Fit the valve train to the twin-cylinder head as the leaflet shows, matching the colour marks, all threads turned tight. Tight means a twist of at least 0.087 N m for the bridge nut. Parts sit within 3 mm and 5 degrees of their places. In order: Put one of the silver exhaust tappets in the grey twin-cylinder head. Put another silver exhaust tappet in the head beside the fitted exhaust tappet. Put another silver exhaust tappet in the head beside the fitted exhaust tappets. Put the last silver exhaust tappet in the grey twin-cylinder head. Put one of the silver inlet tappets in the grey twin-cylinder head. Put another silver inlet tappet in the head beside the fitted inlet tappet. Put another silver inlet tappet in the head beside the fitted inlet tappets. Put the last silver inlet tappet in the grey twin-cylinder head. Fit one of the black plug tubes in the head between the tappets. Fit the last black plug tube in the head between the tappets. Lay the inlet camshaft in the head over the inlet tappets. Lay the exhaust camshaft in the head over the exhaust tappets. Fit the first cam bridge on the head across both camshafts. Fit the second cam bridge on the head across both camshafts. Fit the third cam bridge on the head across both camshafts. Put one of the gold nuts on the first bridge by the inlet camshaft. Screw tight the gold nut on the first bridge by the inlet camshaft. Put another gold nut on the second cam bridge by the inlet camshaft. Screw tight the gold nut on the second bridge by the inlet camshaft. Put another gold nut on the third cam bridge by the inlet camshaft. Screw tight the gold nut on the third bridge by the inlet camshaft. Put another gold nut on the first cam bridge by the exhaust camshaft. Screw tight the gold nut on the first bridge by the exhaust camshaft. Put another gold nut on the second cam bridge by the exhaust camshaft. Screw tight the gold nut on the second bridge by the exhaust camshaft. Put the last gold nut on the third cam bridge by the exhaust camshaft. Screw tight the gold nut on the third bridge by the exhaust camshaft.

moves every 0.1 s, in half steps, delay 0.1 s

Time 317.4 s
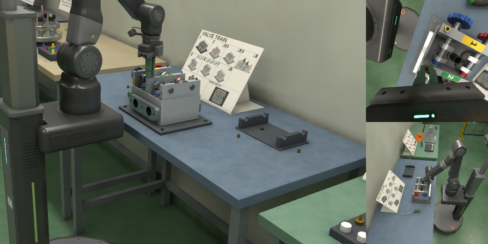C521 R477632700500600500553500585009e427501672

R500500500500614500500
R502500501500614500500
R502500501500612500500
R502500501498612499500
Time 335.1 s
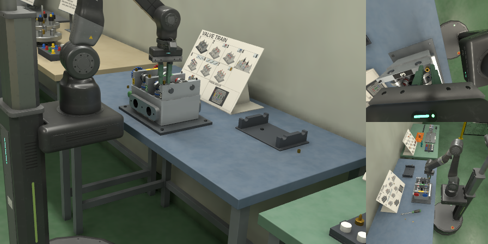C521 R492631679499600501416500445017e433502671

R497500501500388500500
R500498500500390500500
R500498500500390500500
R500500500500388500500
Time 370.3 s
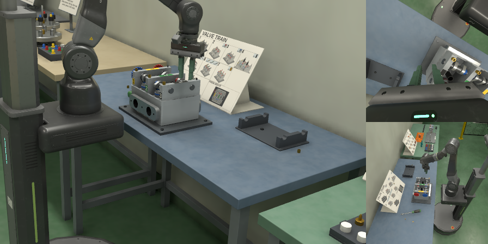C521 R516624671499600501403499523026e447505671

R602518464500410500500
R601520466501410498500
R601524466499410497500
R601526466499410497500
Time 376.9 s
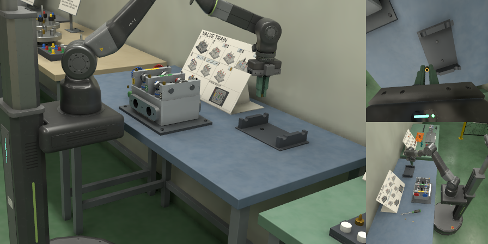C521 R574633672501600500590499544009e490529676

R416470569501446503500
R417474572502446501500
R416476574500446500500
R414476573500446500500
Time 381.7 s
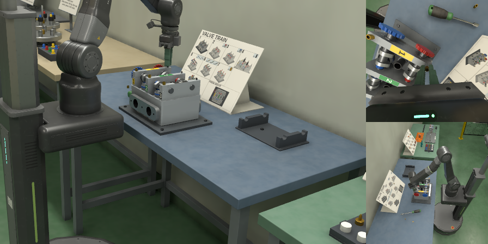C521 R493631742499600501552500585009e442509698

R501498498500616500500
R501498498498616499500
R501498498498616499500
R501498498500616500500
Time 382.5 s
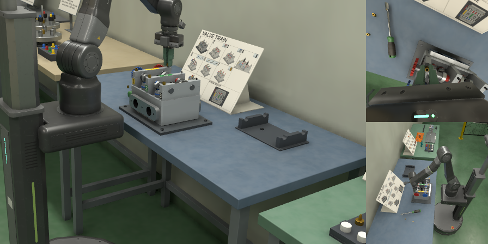C521 R493631742500600500582500443009e442509698

R501498498501616498500
R501498498500616500500
R501498498500616500500
R501498498500616500500
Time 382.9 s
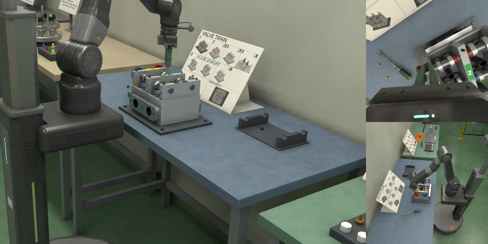C521 R493631742500600500499500400009e442509698

R501498498500616500500
R501498498500616500500
R501498498501616498500
R501498498501610498508
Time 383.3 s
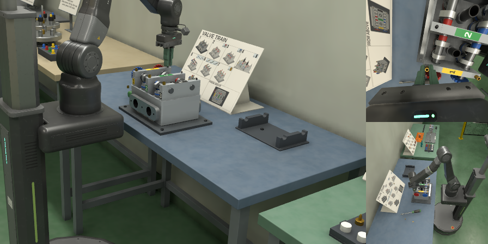C521 R493631742500600500430500428009e442509698

R501498498500570500500
R501498498500528500500
hold
hold
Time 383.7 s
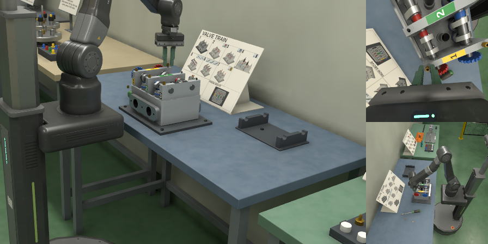C521 R494631742500600500403500475017e442509698

R498498499500500500500
hold
hold
R498500499500454500500
R499500497500408500500
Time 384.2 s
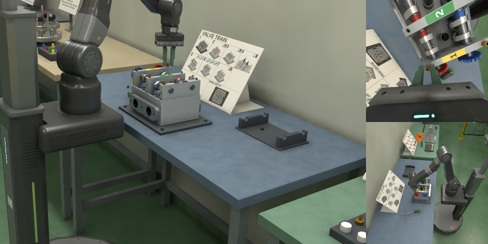C521 R494631742500600500403500475017e442509698

R499498497500390500500
R498498499500388500500
R498498499500388500500
R499500497500390500500
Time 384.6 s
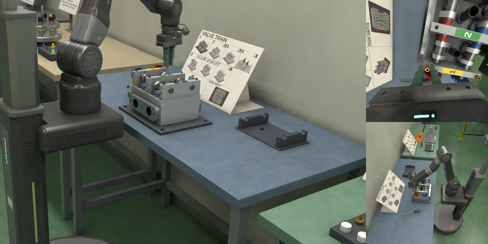C521 R493631742500600500456500410017e442509698

R499500497500390500500
R498498499500390500500
R498498499500388500500
R498498499500388500500
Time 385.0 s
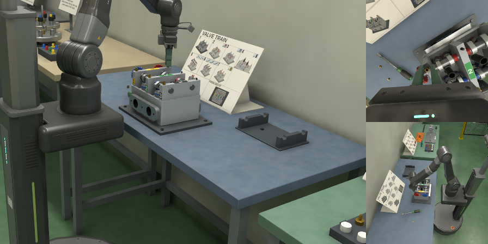C521 R493631742501600500536500407017e442509698

R499500497500390500500
R499500497500390500500
R498498499500388500500
R498498499500388500500
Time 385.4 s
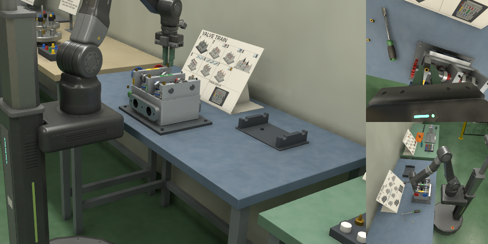C521 R493631742500600500593500464017e442509697

R498498499500390500500
R499500497500390500500
R499500497500388500500
R498498499500388500500
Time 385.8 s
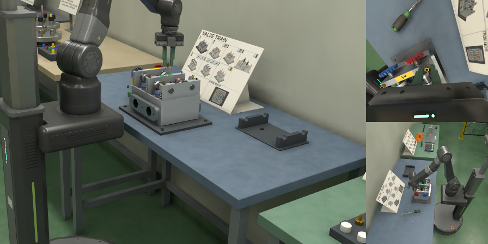C521 R493631742500600500594500535017e442509698

R498498499500390500500
R498498499500390500500
R499500497500390500500
R499500497500388500500
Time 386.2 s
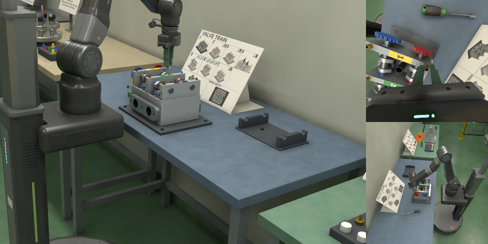C521 R493631742499600500538500593017e442509698

R499498497500388500500
R498498499502392501490
R498498499502408501500
R499500497500428500500
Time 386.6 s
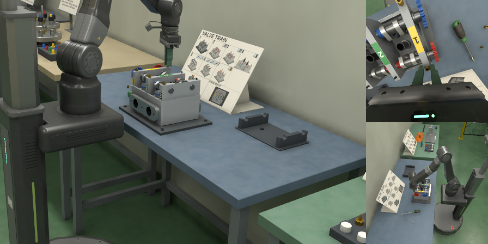C521 R493631742499600499457500590017e442509698

R499500497500460500500
hold
R499498497500498500500
hold
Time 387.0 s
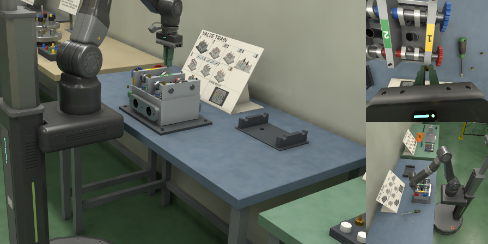C521 R493631742499600499430500571010e442509698

R499498497500500500497
hold
hold
R499500497500548500500
R499500497500598500500
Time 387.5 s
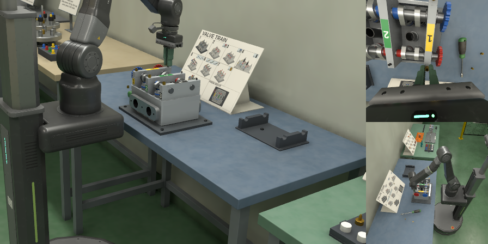C521 R493631742499600500432500574009e442509698

R499500497500616500500
R499500497498616499500
R499500497498616499500
R499500497500616500500
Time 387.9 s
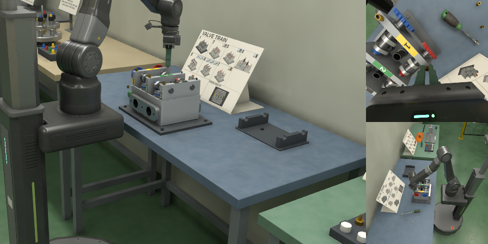C521 R493631742499600500511500599009e442509698

R499500497500616500500
R499500497498616499500
R499500497498616499500
R499500497500616500500
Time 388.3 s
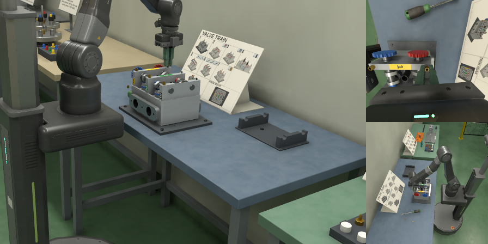C521 R493631742500600500583500556009e442509698

R499500497500616500500
R499500497500616500500
R499500497500616500500
R499500497500616500500
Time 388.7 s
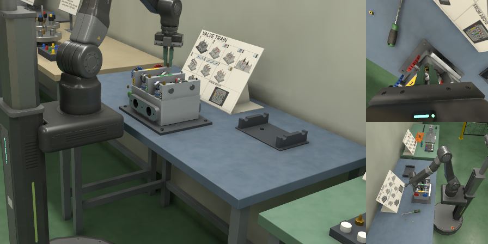C521 R493631742500600501596500473009e442509697

R499500497500616500500
R499500497500616500500
R499500497500616500500
R499500497500616500500
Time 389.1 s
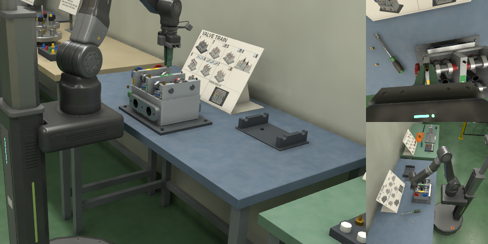C521 R493631742501600500531500405009e442509697

R499500497500616500500
R499500497500616500500
R499500497500618500500
R499500497500618500500
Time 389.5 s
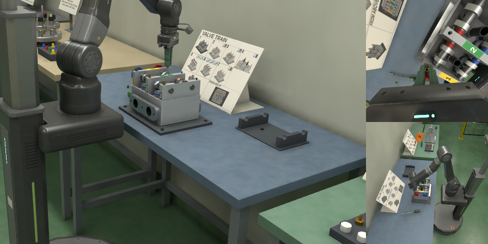C521 R493631742501600500447500415009e442509698

R499500497500616500500
R499500497500608500508
R499498497500570500500
R499498497500528500500
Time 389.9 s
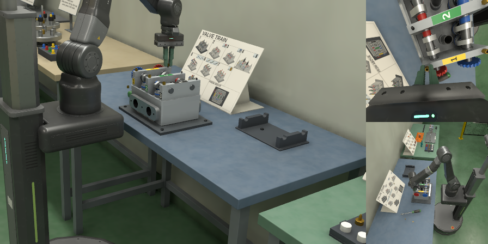C521 R493631742500600499405500469009e442509698

hold
hold
R498500499500500500500
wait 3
R499498497500454500500
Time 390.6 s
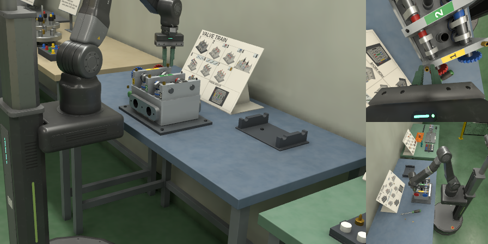C521 R493631742500600499403500475017e442509698

R499498497500408500500
R498498499500390500500
R500500500500390500500
R500500500500390500500
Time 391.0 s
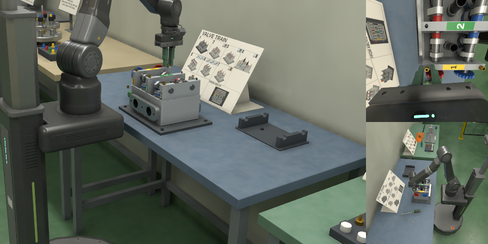C521 R493631742501600499438500422017e442509698

R499498497500388500500
R499498497500388500500
R498498499500390500500
R498500499500390500500
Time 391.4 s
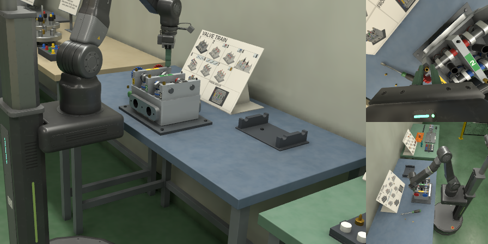C521 R493631742501600500516500401017e442509698

R498500499500388500500
R499498497500388500500
R498498499500390500500
R498498499500390500500
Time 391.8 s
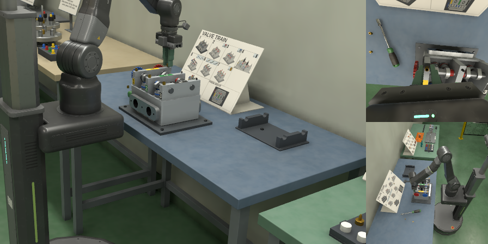C521 R493631742501600501584500445017e442508697

R498500499500388500500
R499500497500388500500
R499498497500390500500
R499498497500390500500
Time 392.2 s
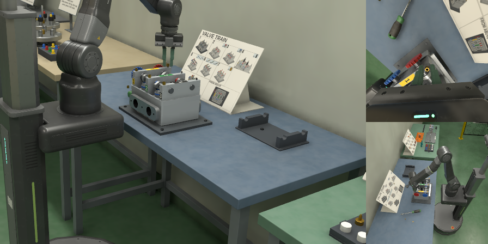C521 R493631742500600501599500515017e442509697

R498498499500388500500
R498500499500388500500
R498500499500390500500
R499498497500390500500
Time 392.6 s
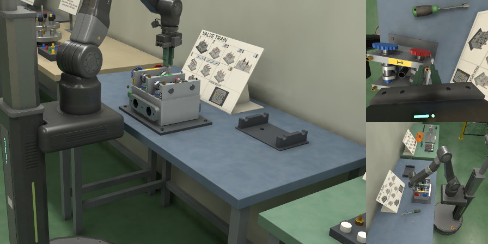C521 R493631742499600500547500588017e442509698

R499498497500388500500
R501498498500388500500
R500500500500392500490
R498500499500408500500
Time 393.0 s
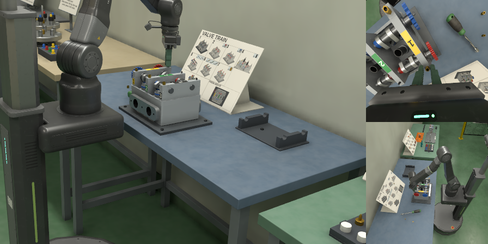C521 R493631742499600499466500594017e442509698

R498500499502430501500
R498498499502460501500
hold
R499498497501498498500
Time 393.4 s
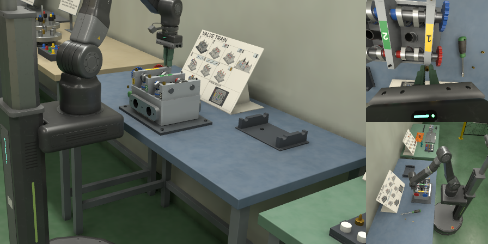C521 R493631742499600499430500572010e443509698

hold
R499498497500500500497
hold
hold
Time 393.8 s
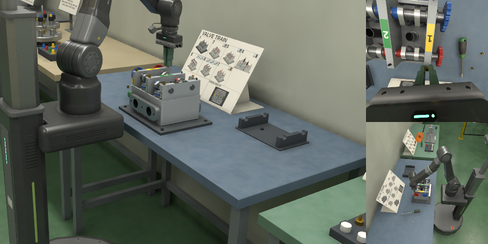C521 R493631742499600500429500571009e442509698

R499498497500548500500
R499498497500598500500
R499498497500616500500
R499498497500616500500
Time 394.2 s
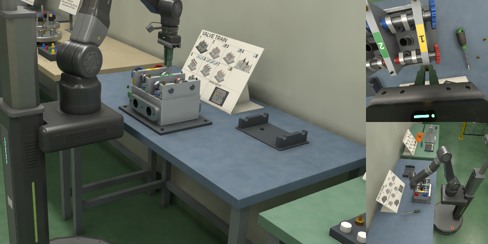C521 R493631742499600500458500591009e442509698

R499498497498616499500
R499498497498616499500
R499498497500616500500
R499498497500616500500
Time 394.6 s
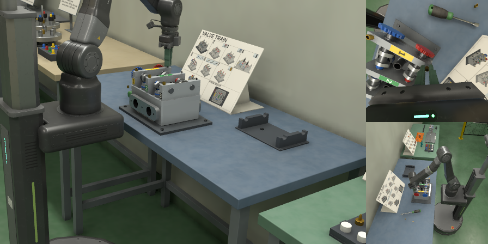C521 R493631742500600500552500585009e442509698

R499498497500616500500
R499498497500616500500
R499498497500616500500
R499498497500616500500
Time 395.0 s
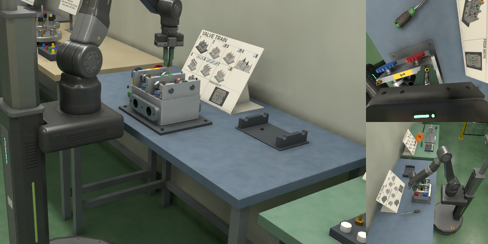C521 R493631742500600501597500526009e442509697

R499498497500616500500
R499498497500616500500
R499498497500616500500
R499498497500616500500
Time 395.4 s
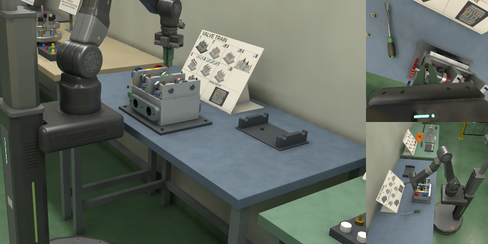C521 R493631742501600501582500443009e442509698

R499498497500616500500
R499498497500616500500
R499498497500616500500
R499498497500616500500
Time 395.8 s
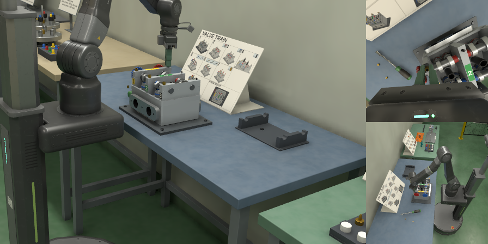C521 R493631742501600500510500400009e442509698

R499498497500616500500
R499498497500616500500
R499498497500616500500
R499498497501610498508
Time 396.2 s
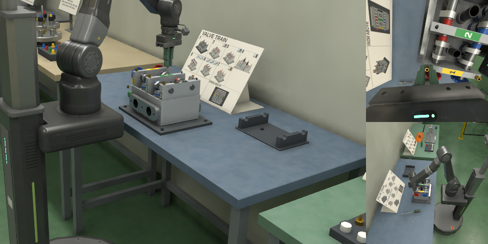C521 R493631742500600499430500428009e442509698

R499498497501572498500
R499498497500528500500
R499498497500506500500
hold
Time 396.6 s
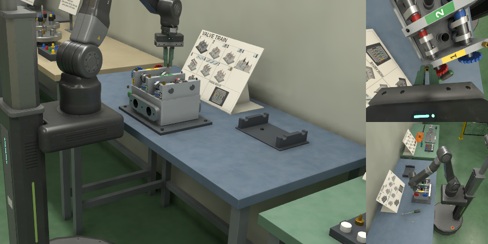C521 R493631742500600499403500474017e442509698

hold
hold
hold
R498500499500454500500
R498500499500408500500
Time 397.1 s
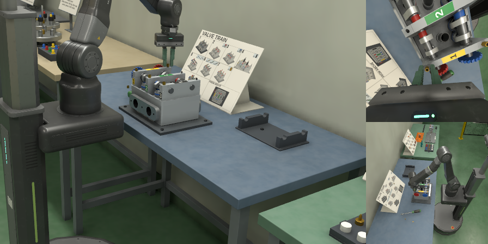C521 R493631742500600499407500462017e442509698

R498498499500390500500
R498498499500390500500
R499498497500388500500
R499500497500388500500
